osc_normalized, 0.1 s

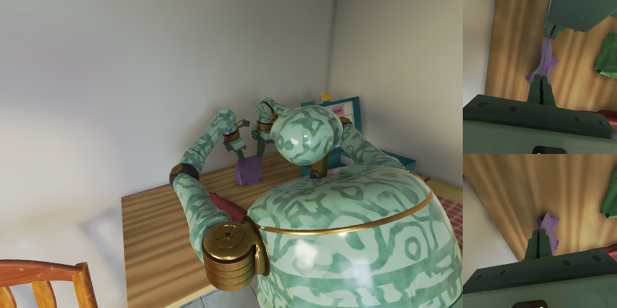R 675 -105 129, 14 11 -98, -99 -6 -14, 2. L 670 -11 130, 15 -34 -93, -99 -5 -14, 3. Base. Camera -156 337 544, 86 -32 -40, -37 -92 -8

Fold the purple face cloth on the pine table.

[0.023, -0.004, 0.021, 0.010, -0.067, 0.000, 1.00, 0.019, -0.001, 0.017, -0.002, -0.074, 0.000, 1.00, 0.000, 0.000, 0.000]
